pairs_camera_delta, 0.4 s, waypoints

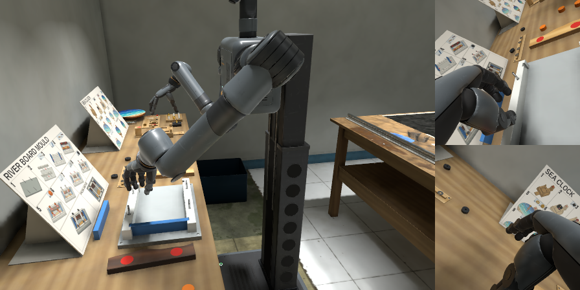R -265 -170 1547, 2 93 36, -99 7 -13, 96, tips 17 -13 122, 29 106 123, 6 107 125, -18 107 121. L -213 135 926, -4 90 43, 66 35 -67, 30, tips 18 -44 122, 28 -90 125, 6 -90 124, -16 -90 121. Base. Camera 590, -2 -93 -36

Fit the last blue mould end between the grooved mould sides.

R: position x=+0 y=+0 z=+0 thumb thumb_x=+0 thumb_y=+0 thumb_z=+0 | L: position x=-69 y=-6 z=+18 rotation rx=+1.7 ry=-28.0 rz=-6.9 grip=-1 thumb thumb_x=+0 thumb_y=+0 thumb_z=+0 index index_x=+0 index_y=+0 index_z=+0 middle middle_x=+0 middle_y=+0 middle_z=+0 ring ring_x=+0 ring_y=+0 ring_z=+0 | base forward=+0 left=+0 turn_left=+0.0
